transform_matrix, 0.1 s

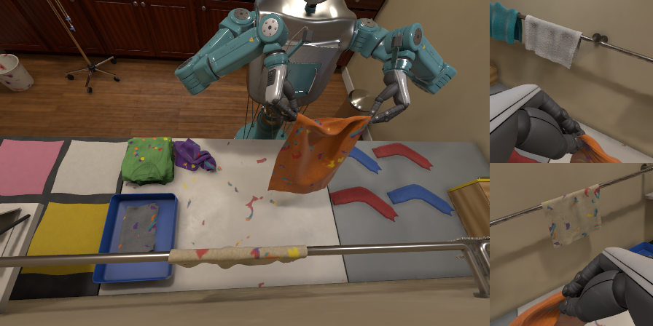R 517 -102 443, 44 66 -61, 76 -63 -14, 0, tips 14 43 124, 22 50 125, 4 45 124. L 514 118 443, 45 -66 -61, -76 -64 14, 0, tips 14 -44 124, 22 -49 125, 4 -43 123. Base. Camera 891 -290 905, -45 9 -89, 3 100 9
right matrix: 0.474 0.764 0.439 0.517 0.403 -0.631 0.663 -0.102 0.783 -0.137 -0.607 0.443; gripper: 0.000; thumb: 0.014 0.043 0.124; index: 0.022 0.050 0.125; middle: 0.004 0.045 0.124
left matrix: 0.480 -0.756 0.445 0.514 -0.398 -0.640 -0.657 0.118 0.782 0.138 -0.608 0.443; gripper: 0.000; thumb: 0.014 -0.044 0.124; index: 0.022 -0.049 0.125; middle: 0.004 -0.043 0.123
base: 0.000 0.000 0.000

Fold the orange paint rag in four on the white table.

right matrix: 0.476 0.763 0.437 0.520 0.404 -0.631 0.662 -0.102 0.781 -0.139 -0.609 0.441; thumb: 0.019 0.077 0.106; index: 0.018 0.025 0.113; middle: 0.005 0.035 0.118
left matrix: 0.483 -0.755 0.444 0.517 -0.397 -0.640 -0.657 0.119 0.780 0.141 -0.609 0.442; thumb: 0.019 -0.076 0.105; index: 0.018 -0.026 0.113; middle: 0.005 -0.034 0.118
base: -0.018 0.000 0.000
